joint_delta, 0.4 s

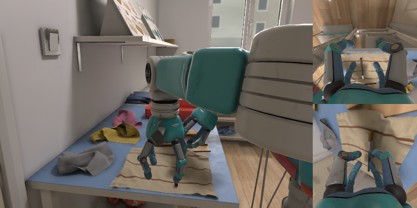R joints 100 27 -82 125 60 -95 -18, 392 -14 85, 56 2 -83, -61 69 -40, 26, tips 0 -20 123, 20 0 123, 0 20 123, -20 0 123. L joints 94 62 -76 111 -80 87 110, 443 208 112, -1 1 -100, 74 67 0, 70, tips 0 42 123, 41 0 123, 0 -42 123, -41 0 123. Torso joints 298. Base. Camera 405 646 371, 12 -96 -24, -99 -13 0

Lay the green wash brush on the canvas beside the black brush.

R458707571501672598249502t500500500i501500499m500501500r500500500 L500500500500500500500501t500500500i500500500m500500500r500500500 B500500500
